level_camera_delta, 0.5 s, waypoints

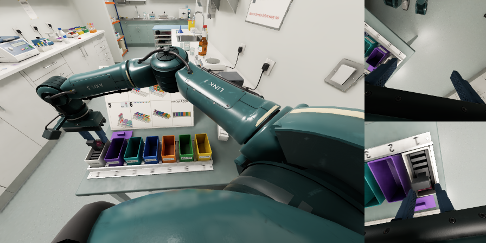R -322 374 282, 0 100 0, -100 0 -6, 38. L -371 187 47, 0 100 0, -82 0 -57, 110. Base. Head -34 45. Camera 468, 0 70 71, 100 0 0

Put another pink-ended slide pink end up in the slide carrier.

R567447516499501501500 L500500500 B500500501
